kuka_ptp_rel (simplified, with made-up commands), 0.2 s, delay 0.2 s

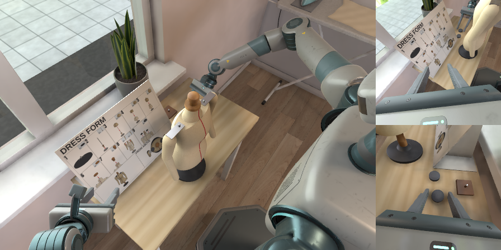R joints 81 50 -115 91 -50 35 -75, 607 -211 20, 6 64 -76, 100 -9 0, 62. L joints 91 85 -90 129 -82 48 -12, 514 320 268, 41 -53 -74, -79 -61 0, 60. Torso joints 685. Base. Camera 194 383 948, 34 -48 -81, -79 -62 4

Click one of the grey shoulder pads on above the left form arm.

R: PTP_REL {A1 0.03, A2 0.00, A3 -0.04, A4 0.05, A5 -0.02, A6 -0.01, A7 0.07}
